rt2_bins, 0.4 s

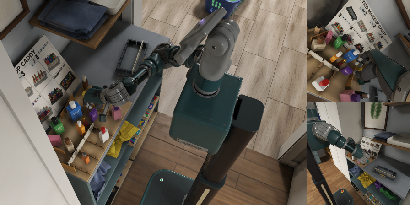R 472 -29 156, 11 -14 -98, 99 1 11, 16, tips 15 31 125, 24 62 126, 6 62 125, -10 40 66, -21 39 59. Base. Camera 42 571 1321, 15 -52 -84, -93 -36 6

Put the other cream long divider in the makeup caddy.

0 132 199 109 124 125 122 213 128 128 128 128 128 128 128 128 128 128 128 128 128 128 128 128 128 128
